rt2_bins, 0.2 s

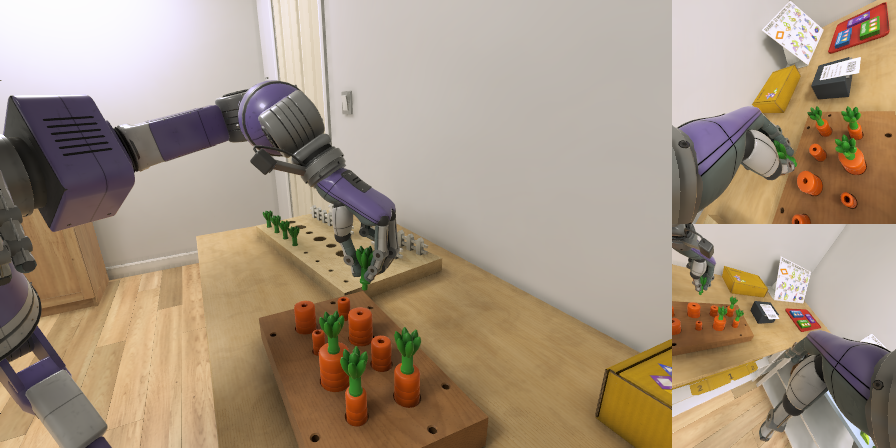R 355 16 283, 0 0 -100, 100 0 0, 96, tips 15 -12 123, 21 106 124, 4 106 125, -13 107 122. L 556 335 169, -1 1 -100, -98 -18 1, 4, tips 16 -37 125, 24 -56 125, 6 -55 126, -11 -43 56. Base. Camera 781 -59 391, -53 78 -32, 84 55 -5

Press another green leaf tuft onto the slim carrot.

0 128 128 128 128 128 128 0 128 128 128 128 128 128 128 128 128 128 128 128 148 112 133 128 128 128 255 128 128 128 128 128 128 128 128 128 128 128 128 128 128 128
